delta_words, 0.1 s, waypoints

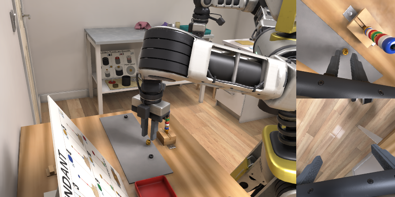R 222 298 1107, 0 100 0, -27 0 -96, 110. L 21 463 695, -1 100 -1, 79 0 -61, 23. Base. Camera 506, 2 44 90, 100 -4 0

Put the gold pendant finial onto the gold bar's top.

R left 1 down 1 L down 1 cw 1 B500500500
